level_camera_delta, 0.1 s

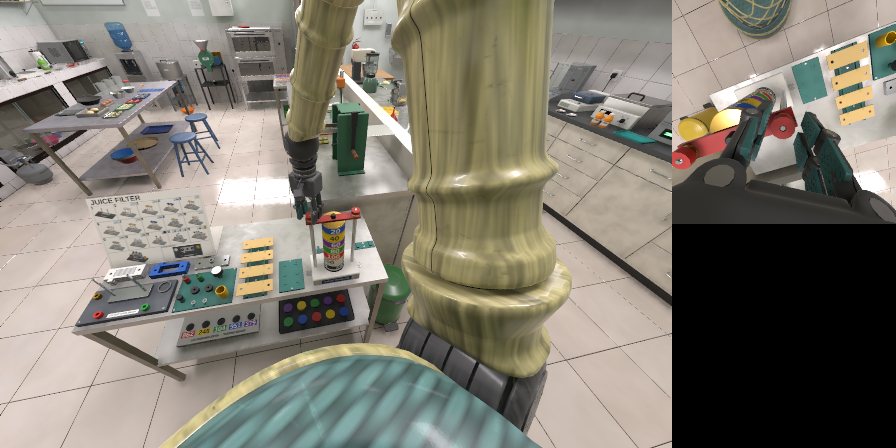R -85 472 538, 0 100 0, -90 0 44, 40. Base. Head -41 44. Camera 802, 0 69 72, 100 0 0

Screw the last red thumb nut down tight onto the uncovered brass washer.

R500499501500447500500 B500500500
